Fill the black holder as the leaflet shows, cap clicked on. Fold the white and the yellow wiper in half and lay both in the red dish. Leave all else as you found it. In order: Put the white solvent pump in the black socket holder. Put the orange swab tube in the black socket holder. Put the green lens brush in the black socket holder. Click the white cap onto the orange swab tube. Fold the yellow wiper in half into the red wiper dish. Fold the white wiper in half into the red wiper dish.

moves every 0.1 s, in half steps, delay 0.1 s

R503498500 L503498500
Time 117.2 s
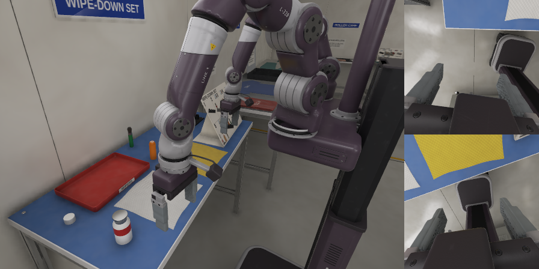C525 R534601478500600500555500584094e563479477 L490597351501600501554499584094e520480368

R507494510500504503500 L493502507
R514490525501508507500 L476506516500500503496
R525484544502516513500 L455512526
R533476563502522516500 L437518536499500501495
R540472576503526517500 L426520545
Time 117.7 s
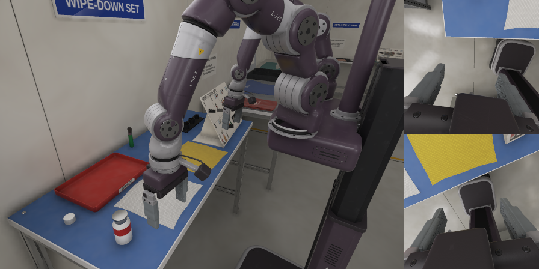C525 R537598484494600501562503579094e566477480 L482600354500600500554499584087e516482370

R543470582506530517500 L420522548500500503497
R545468583507530518500 L420524548
R545466586510530518500e568480525 L418524546501500501497e473526513
R545466586510528515500 L420522545
R545468586511528514500 L420522545
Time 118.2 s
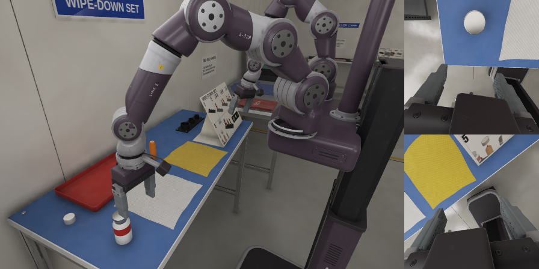C525 R547590506478597510579512560094e581469490 L459607366500600500554500584081e503493377

R539472575510522513500 L435518537
R530478558509516508500 L456514527
R523486537506510503500 L475506514
Re534514483 L492500506e496506501
Le501500501
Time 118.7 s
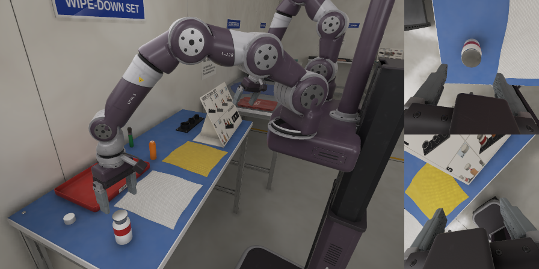C525 R553585519472594519586516548094e593467492 L446611373501600500554500584081e495504382

R507498504
R504498504
hold
L501498501
hold
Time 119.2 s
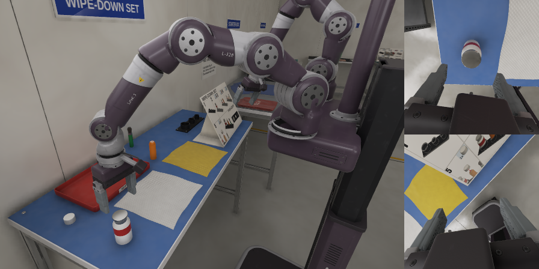C525 R553585520472594520586516548094e596469490 L446611374500600500554500584081e495505382

hold
R507498499 L506494500
R506498500 L506494500
R504498501
hold
